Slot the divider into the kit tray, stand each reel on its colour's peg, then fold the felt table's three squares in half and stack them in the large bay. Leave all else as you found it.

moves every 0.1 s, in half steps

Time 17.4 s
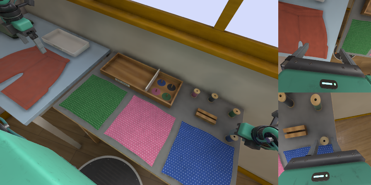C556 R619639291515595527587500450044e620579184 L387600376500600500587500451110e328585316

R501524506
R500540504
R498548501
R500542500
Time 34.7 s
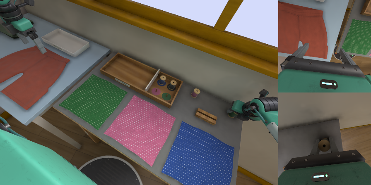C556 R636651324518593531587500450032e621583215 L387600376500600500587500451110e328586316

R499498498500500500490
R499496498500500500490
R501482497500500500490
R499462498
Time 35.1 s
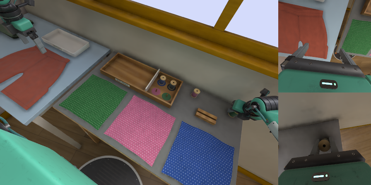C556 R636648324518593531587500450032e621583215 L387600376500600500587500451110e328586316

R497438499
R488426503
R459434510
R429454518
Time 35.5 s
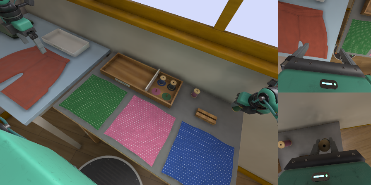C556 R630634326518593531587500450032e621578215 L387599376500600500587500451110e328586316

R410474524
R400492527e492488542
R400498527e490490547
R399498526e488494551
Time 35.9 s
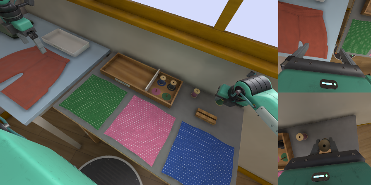C556 R608632332518593531587500450032e619575223 L387599376500600500587500451110e328585316

R397500525e485494555
R398500527e480494562
R399498528
R398500527
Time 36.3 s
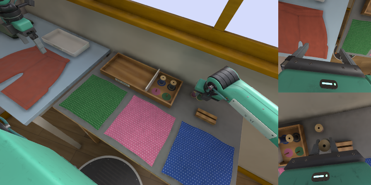C556 R585633339518593531587500450032e615574236 L387600376500600500587500451110e328586316

R399498528
R399498526
R399498526
R402500526
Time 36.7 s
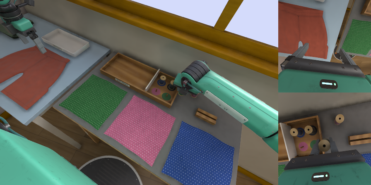C556 R563633345518593531587500450032e608573251 L387600376500600500587500451110e328586316

R412508523
R429516518
R461522509
R488524503501500502500
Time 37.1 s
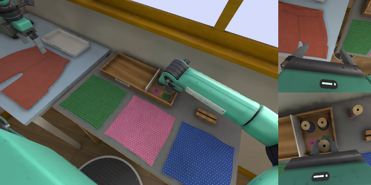C556 R550637349518593531587500450032e601575262 L387600376500600500587500451110e328586316

R501514497
hold
hold
hold
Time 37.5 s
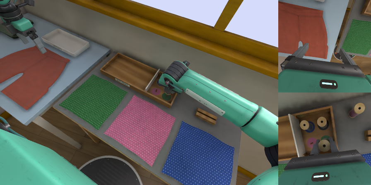C556 R550638349518593531587500450032e601576262 L387600376500600500587500451110e328586316

hold
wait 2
R501510497
R502520496
R503524498
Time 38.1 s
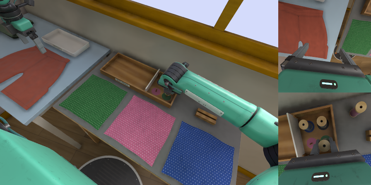C556 R551640349518593531587500450032e601577262 L387600376500600500587500451110e328586316

R502522499
R499524498
R501526497
R501524497
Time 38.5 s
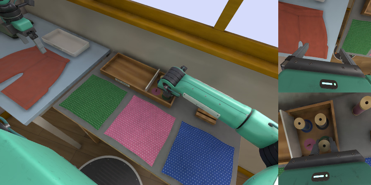C556 R551646349518593531587500450032e601580262 L387600376500600500587500451110e328586316

R501518497
R501510497
hold
hold
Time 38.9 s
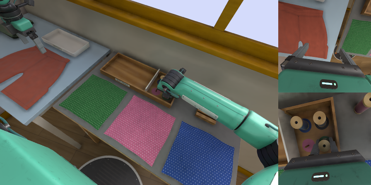C556 R551649349518593531587500450032e601582262 L387600376500600500587500451110e328586316

R501500497500500500512
Re496494505
hold
R499498498
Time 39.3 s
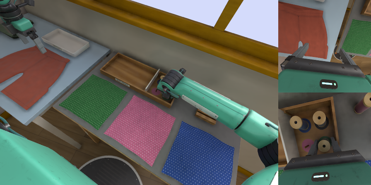C556 R551649349518593531587500450044e601581262 L387600376500600500587500451110e328585316

R499490498
R501474497
R502452496
R505434497
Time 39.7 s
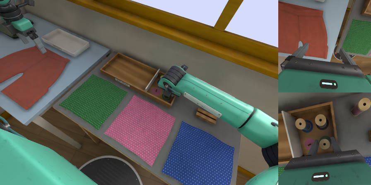C556 R551642349518593531587500450044e601578262 L387600376500600500587500451110e328586316

R526436501
R560454505502500499500
R587474507503500498500
R597490509505500497500
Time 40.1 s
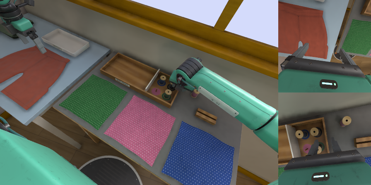C556 R565633351519593533587500450044e605574256 L387600376500600500587500451110e328585316

R600496509505500497500
R600498509505500497500
R595500508
R584506505503500498500
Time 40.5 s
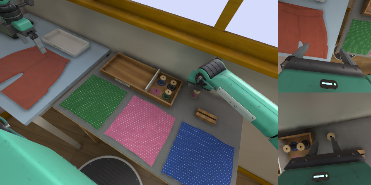C556 R584634353520591535587500450044e610575248 L387600376500600500587500451110e328586316

R558514504503500498500
R528520500
R506518499
hold
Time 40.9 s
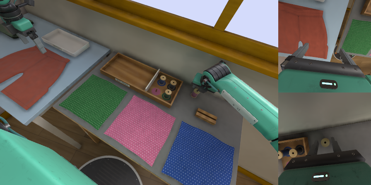C556 R592638353521591536587500450044e611578246 L387600376500600500587500451110e328586316

hold
R501498497
hold
R501506497
R502518499
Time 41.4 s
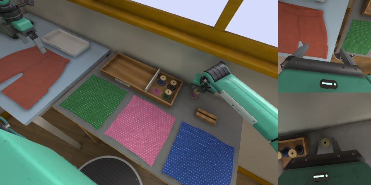C556 R592639353521591536587500450044e611578246 L387600376500600500587500451110e328586316

R502532499
R500544500
R499546498
R501536497
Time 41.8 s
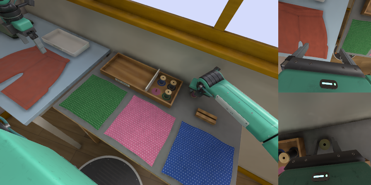C556 R592648354521591536587500450044e611582247 L387600376500600500587500451110e328586316

R501522497
hold
hold
hold
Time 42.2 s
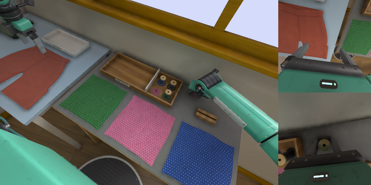C556 R592650354521591536587500450044e611584247 L387600376500600500587500451110e328586316

R501498497500500500460
R501498497500500500460
R501498497500500500467
hold
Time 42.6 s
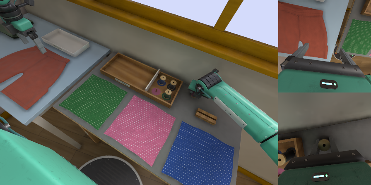C556 R592650354521591536587500450032e611584247 L387600376500600500587500451110e328586316

R501488497
R501472497
R499450498
R495428499e498462504
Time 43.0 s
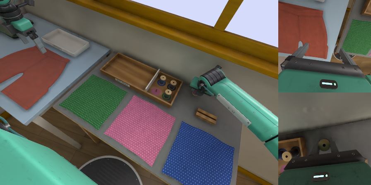C556 R592643354521591536587500450032e611581247 L387600376500600500587500451110e328586316

R472426500
R438444501
R411470502
R398486503
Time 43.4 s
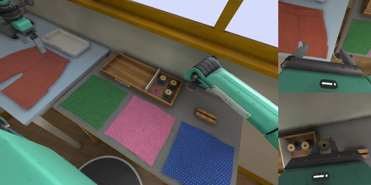C556 R577632355521591536587500450032e608574251 L387600376500600500587500451110e328586316

R394496503
R392500504
R392500504
R394500503
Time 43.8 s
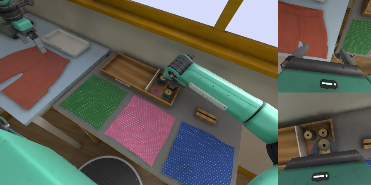C556 R556633356521591536587500450032e600573262 L387600376500600500587500451110e328585316

R402502501
R415510500
R443520501
R472526500
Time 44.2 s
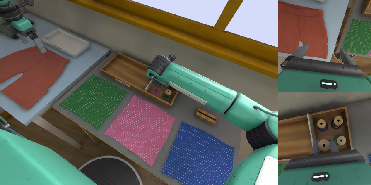C556 R537636357521591536587500450032e592574272 L387600376500600500587500451110e328585316

R495520499
R501508497
hold
R501498497
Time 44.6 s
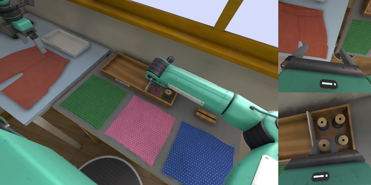C556 R536638357521591536587500450032e591576273 L387600376500600500587500451110e328585316

hold
hold
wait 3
R501510497
R502524499
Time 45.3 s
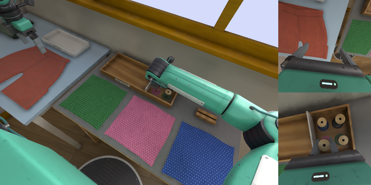C556 R537639357521591536587500450032e591576273 L387600376500600500587500451110e328585316

R502532499
R501530497
R501530497
R501528497
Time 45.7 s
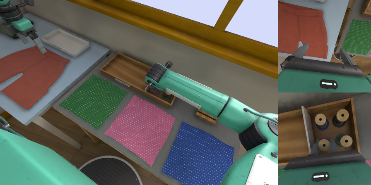C556 R537646357521591536587500450032e591580273 L387600376500600500587500451110e328585316

R501516497
hold
hold
hold
L502500496500502500500
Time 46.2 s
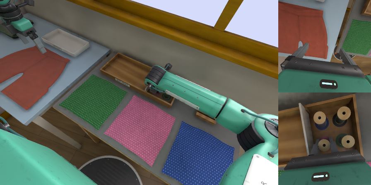C556 R537649357521591536587500450032e591582273 L387600376500600500587500450110e328585316

L504502495500504500500
L507506496500508500500
L510510497500510500500
L513514495500514500500
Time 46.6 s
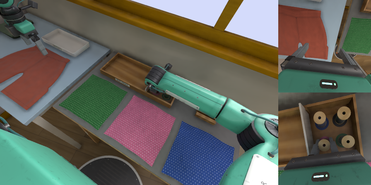C556 R537649357521591536587500450032e591582273 L389602376500600500584500445110e328585316

L515516494500518500500
L518520492500520500500
L523522492500522500500
L525524491500526500500
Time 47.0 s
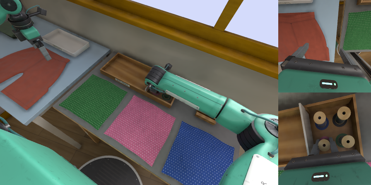C556 R537649357521591536587500450032e591582273 L393607375500600500573500432110e328585316

L528526489501528497500
L530528488501530497500
L531528487500534500500
L536528486500536500500e504474507
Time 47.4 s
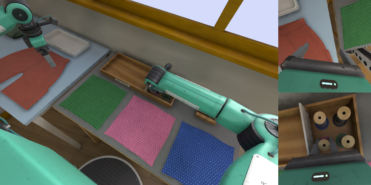C556 R537649357521591536587500450032e591582273 L400614373500600500554500416110e329583317

L539530484501536497500
L540530482499536498500
L539528480500538500500e509414504
L541528479502540499500
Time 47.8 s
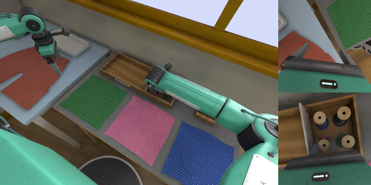C556 R537649357521591536587500450032e591582273 L409620370501600500529499404110e330574319

L540528477501544497500
L539526475499540498500
L537524476502538499500
L537522476502538499500
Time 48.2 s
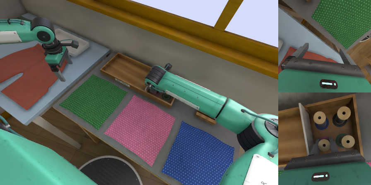C556 R537649357521591536587500450032e591582273 L417627365501600500498500400110e335560321

L534520476501536497500
L530516476500534500500
L526514476500534500500
L524514477502530499500
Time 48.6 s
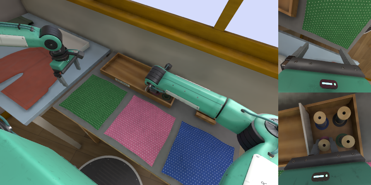C556 R537649357521591536587500450032e591582273 L424631360501600500472500404110e340554325

L520512479502526499500
L517510481500524500500
L516508484500522500500
L513506486500518500500
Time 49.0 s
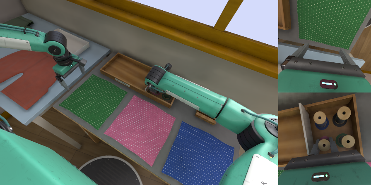C556 R537649357521591536587500450032e591582273 L428634357501600500455500410110e343551328

L509504488500514500500
L506502490501510502500
L503500494501506502500
hold
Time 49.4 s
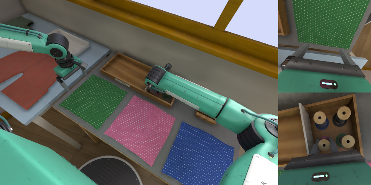C556 R537649357521591536587500450032e591582273 L429635356500600500449500414110e345549329

L501498497
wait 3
L500498496
L499498494
L497498495
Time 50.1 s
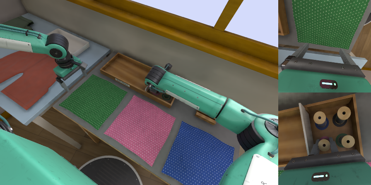C556 R537649357521591536587500450032e591582273 L429635355500600500450500414110e345550329

hold
hold
R501500497500500500512 L501496497500500500460
L501496497500500500460
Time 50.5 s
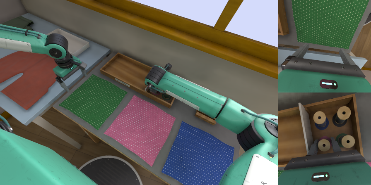C556 R537649357521591536587500450044e591582273 L429635355500600500450500414098e344550329

L501498497500500500460
L501498497500500500460
L501498497500500500460
hold
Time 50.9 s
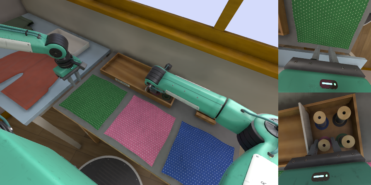C556 R537649357521591536587500450044e591582273 L429635355500600500450500414029e344550329

hold
R501486497
R501468497
R498446497501502502500
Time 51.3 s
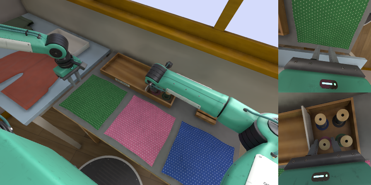C556 R537644357521591536587500450044e591580273 L429635355500600500450500414029e345550329

R495428496501504502500
R478434485499518505500
R455456473497536511500
R437478467496546514500
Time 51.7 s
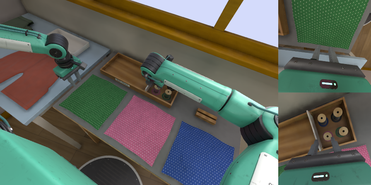C556 R530632353522592531575504434044e589574275 L429635355500600500450500414029e344550329

R432494465495550515500
R431502464496552516500
R430504462496552516500
R430502462496550516500
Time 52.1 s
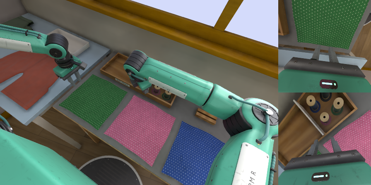C556 R514633346521596519544509410044e580576282 L429635355500600500450500414029e345550329

R428502463496552516500
R431502464495552515500
R429502465496552516500
R429502465496550516500
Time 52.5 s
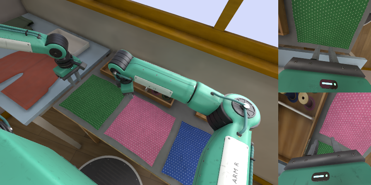C556 R498634339515598509505508400044e572580288 L429635355500600500450500414029e345550329

R428502463496552516500
R428502463496552516500
R427502466496552516500
R433510467496548514500 L501506497
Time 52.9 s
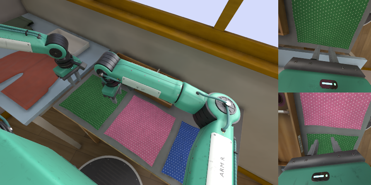C556 R482635331505600501466503406044e564585292 L429635355500600500450500414029e345550329

R442522471498542513500 L500520496
R460528479499528510500 L500528496
R483532491499512505500 L501528497
R498522497 L501520497
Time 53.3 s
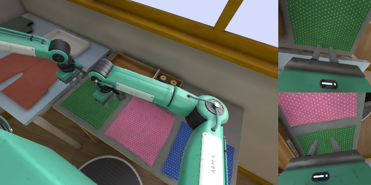C556 R475641328500600500450500414044e560591293 L429641355500600500450500414029e346550331

R501508497
L501498497
hold
hold
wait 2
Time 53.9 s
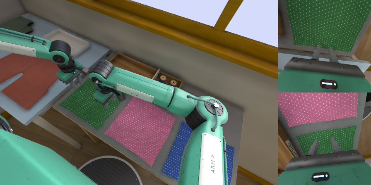C556 R475642328500600500450500414044e560592293 L429642355500600500450500414029e346551331

L503496498
hold
L502496499
hold
